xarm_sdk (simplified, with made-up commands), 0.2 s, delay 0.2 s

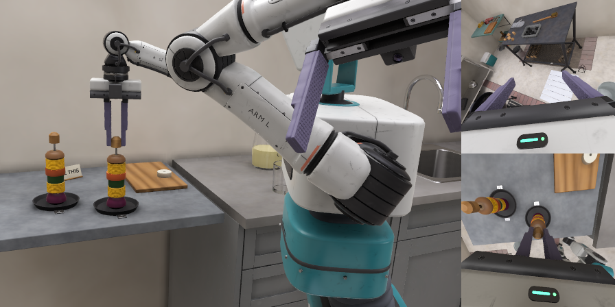R 571 -335 194, 0 0 -100, -97 -23 0, 26. L 131 486 423, 24 71 -66, 78 -55 -31, 128. Base. Camera 243 891 494, 1 -97 -25, -100 -3 6
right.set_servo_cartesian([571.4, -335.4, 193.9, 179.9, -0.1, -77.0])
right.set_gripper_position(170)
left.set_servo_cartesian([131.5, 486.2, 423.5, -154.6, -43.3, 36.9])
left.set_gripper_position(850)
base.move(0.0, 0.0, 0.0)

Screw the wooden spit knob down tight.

right.set_servo_cartesian([571.2, -335.5, 193.9, 180.0, -0.1, -127.8])
right.set_gripper_position(80)
left.set_servo_cartesian([131.5, 486.3, 423.5, -154.6, -43.3, 36.9])
base.move(-0.2, 0.1, 0.0)
